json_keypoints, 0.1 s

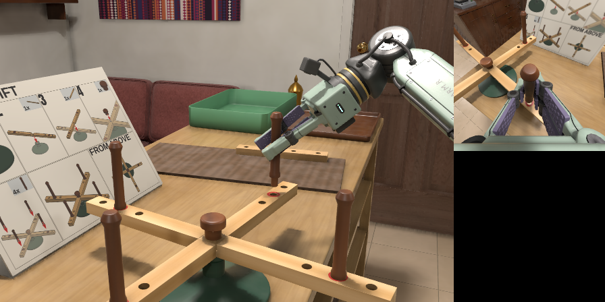R 567 357 175, 55 58 -60, 72 -69 0, 14. Base. Camera 172 966 400, 60 -74 -31, -78 -63 0
{"arm": {"points": [500.7, 287.9, 246.7, 554.8, 368.9, 174.6, 579.1, 345.6, 174.5]}, "base": [0.0, 0.0, 0.000]}

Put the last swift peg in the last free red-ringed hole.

{"arm": {"points": [499.7, 289.2, 241.8, 559.1, 364.9, 169.5, 573.5, 351.1, 169.6]}, "base": [0.3, 0.0, 0.000]}
